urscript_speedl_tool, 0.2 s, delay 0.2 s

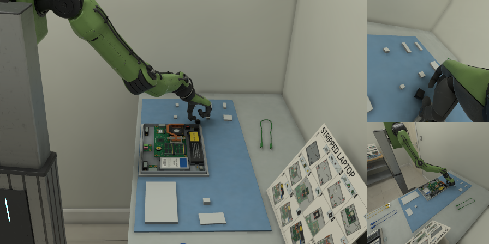R 99 950 1691, 4 100 -1, 89 -3 45, 12, tips 18 28 107, 18 66 108, 7 43 74, -10 40 66. Base. Camera 978, 2 49 87, 100 -4 0

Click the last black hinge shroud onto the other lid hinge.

speedl(in_tool([0.008, 0.000, 0.028, 0.02, 0.04, -0.02]), a=5)
rq_move(222)
set_thumb([0.000, 0.000, 0.000])
set_index([0.000, 0.000, 0.000])
set_middle([0.000, 0.000, 0.000])
set_ring([0.000, 0.000, 0.000])
set_base([0.000, 0.000, 0.00])
